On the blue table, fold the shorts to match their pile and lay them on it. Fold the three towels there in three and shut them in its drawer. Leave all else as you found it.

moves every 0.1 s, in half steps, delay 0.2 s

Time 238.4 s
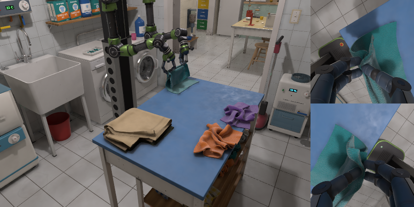C530 R519656637495600503400495499001t500491641i512511644m488508644e424620662 L551656676495600502537504407000t500507641i512490644m488494644e488620752

R482508505514498524500 L492508513518500522500
R483512504513500522500 L492512510517500520500
R485514503511500519500 L492514510514500517500
R487514502510500515500t500523487 L496514508512500514500
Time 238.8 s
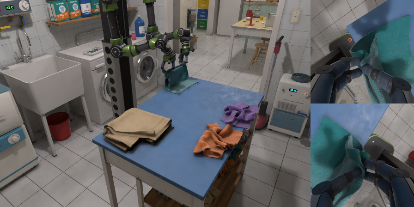C530 R517657639482598511402483496001t500491641i512511645m488508644e430620661 L549657677483598511535516408000t500507641i512490644m488494644e493619748

R490512502508500511500i500480490 L499512508510500510500
hold
L502502506
R493500497
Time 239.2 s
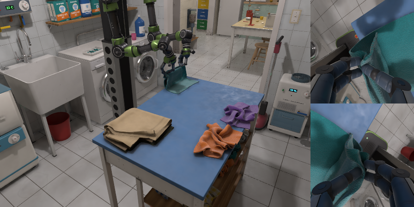C530 R516659640475595517403475495001t500491641i512511645m488508644e433619659 L548660678475595517533525409000t500507641i512490644m488494644e496619745

hold
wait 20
R501496494 L506496501
R508492490 L513492498
R516490484498500501500 L523488491
